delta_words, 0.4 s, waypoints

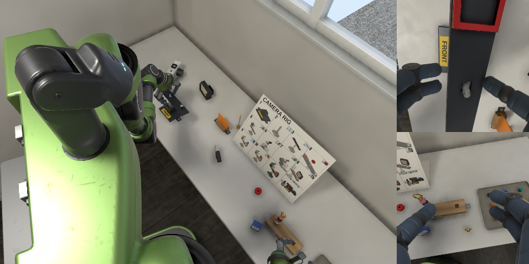R 327 1036 173, 65 64 40, 52 0 -85, 69, tips 0 -44 146, 12 42 147, -12 42 147. L -148 1202 958, 6 100 3, 80 -7 60, 48, tips 0 32 131, 12 -33 133, -12 -33 133. Base. Camera 2124, 0 85 53, 100 0 0

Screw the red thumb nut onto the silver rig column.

R right 0 tipaway 0 open 1t500500499i500500500m500500500 L down 2 tipaway 0 open 7t500504503i500497502m500497502 B500500500
